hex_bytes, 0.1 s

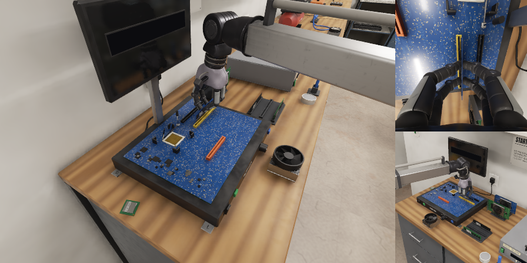R 27 380 574, -13 99 8, -85 -15 51, 0, tips 18 -5 146, 18 8 146, -18 8 146, -18 -5 145. Camera 476, 0 65 76, 100 1 0

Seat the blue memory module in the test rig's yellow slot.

80E7FF803874800803FFF800800800800800800800800800800800800
